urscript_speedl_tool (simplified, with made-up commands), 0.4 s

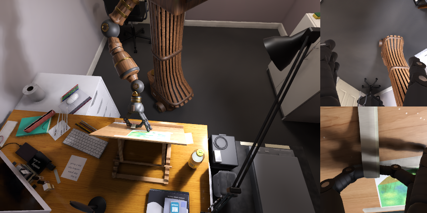R -171 857 386, -9 59 -80, 98 -7 -17, 13, tips 0 -18 129, 23 90 140, 0 13 130, -23 87 141. L 668 448 1033, 0 100 0, -78 0 -63, 126, tips 0 76 145, 23 -74 147, 0 -74 147, -23 -74 147. Camera 1752, -3 85 52, 100 3 0

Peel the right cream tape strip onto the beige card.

right: speedl(in_tool([-0.001, -0.001, -0.008, 0.00, 0.00, 0.00]), a=5)
right: rq_move(254)
right: set_thumb([0.000, 0.004, -0.001])
right: set_index([0.000, 0.000, 0.000])
right: set_middle([0.000, 0.000, 0.000])
right: set_ring([0.000, -0.004, 0.005])
left: speedl(in_tool([0.000, 0.000, 0.000, 0.00, 0.00, 0.00]), a=5)
left: rq_move(0)
left: set_thumb([0.000, 0.000, 0.000])
left: set_index([0.000, 0.000, 0.000])
left: set_middle([0.000, 0.000, 0.000])
left: set_ring([0.000, 0.000, 0.000])
